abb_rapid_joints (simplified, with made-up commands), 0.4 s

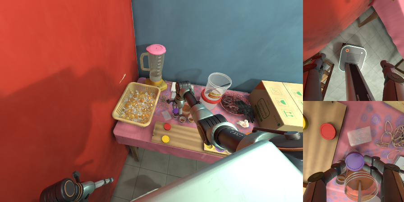R joints 29 16 49 14 -79 1, 548 -387 81, 0 0 -100, 98 -20 0, 39, tips 0 -27 144, 12 31 146, -12 29 146. L joints -29 -5 124 7 -92 98, 273 179 130, 6 -19 -98, 17 -97 19, 126, tips 0 75 145, 12 -74 147, -12 -74 147. Torso joints 858. Base. Camera 123 -29 863, 57 -23 -79, -37 -93 0
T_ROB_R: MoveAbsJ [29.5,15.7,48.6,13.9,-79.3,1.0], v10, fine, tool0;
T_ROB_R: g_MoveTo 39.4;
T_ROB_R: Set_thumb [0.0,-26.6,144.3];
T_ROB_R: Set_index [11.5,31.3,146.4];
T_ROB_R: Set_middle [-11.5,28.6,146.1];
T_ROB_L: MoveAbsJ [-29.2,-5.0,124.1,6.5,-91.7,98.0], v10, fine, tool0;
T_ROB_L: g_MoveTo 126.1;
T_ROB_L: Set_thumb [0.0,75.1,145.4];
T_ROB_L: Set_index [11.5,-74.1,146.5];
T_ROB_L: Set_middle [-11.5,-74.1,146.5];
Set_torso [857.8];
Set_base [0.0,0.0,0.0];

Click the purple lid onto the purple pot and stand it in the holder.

T_ROB_R: MoveAbsJ [30.0,15.7,46.3,13.9,-77.6,0.5], v30, fine, tool0;
T_ROB_R: g_MoveTo 24.4;
T_ROB_R: Set_thumb [0.0,-0.3,133.8];
T_ROB_R: Set_index [11.5,8.0,139.7];
T_ROB_R: Set_middle [-11.5,4.6,138.1];
Set_base [0.1,-0.1,0.0];
